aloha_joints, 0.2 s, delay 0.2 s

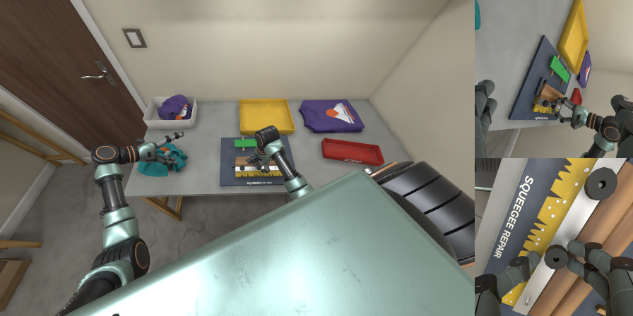R joints 1 12 105 12 -105 -5, 418 -293 859, 0 0 -100, 99 14 0, 29, tips 0 -24 145, 12 23 147, -12 22 146. L joints 23 0 82 58 -88 109, 577 38 1009, 17 -85 -50, 10 -49 86, 126, tips 0 75 145, 12 -74 147, -12 -74 147. Torso joints 806. Base. Camera 116 -30 1554, 48 -23 -85, -42 -91 0
[0.403, -0.001, 1.437, 1.011, -1.541, 1.900, 1.00, 0.000, 0.075, 0.145, 0.012, -0.074, 0.147, -0.012, -0.074, 0.147, 0.011, 0.206, 1.824, 0.214, -1.830, -0.086, 0.23, 0.000, -0.024, 0.145, 0.012, 0.023, 0.147, -0.012, 0.022, 0.146, 0.806, 0.000, 0.000, 0.000]

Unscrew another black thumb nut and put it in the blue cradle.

[0.403, -0.001, 1.438, 1.011, -1.541, 1.900, 1.00, 0.000, 0.075, 0.145, 0.012, -0.074, 0.147, -0.012, -0.074, 0.147, 0.015, 0.200, 1.821, 0.210, -1.831, 0.837, 0.23, 0.000, -0.024, 0.145, 0.012, 0.023, 0.147, -0.012, 0.022, 0.146, 0.806, 0.000, 0.000, 0.000]
